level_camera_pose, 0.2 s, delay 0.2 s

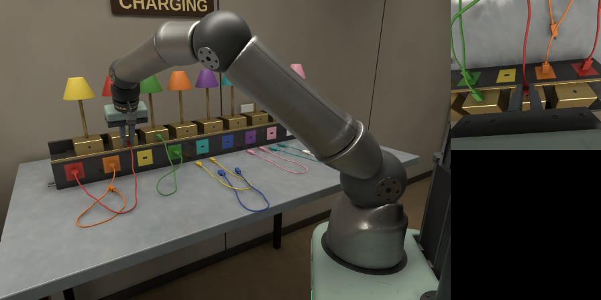R -306 252 870, -21 91 37, -87 0 -50, 12. Base. Camera 377, -1 32 95, 100 3 0
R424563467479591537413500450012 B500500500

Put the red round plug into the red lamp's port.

R422563471479591537413500450000
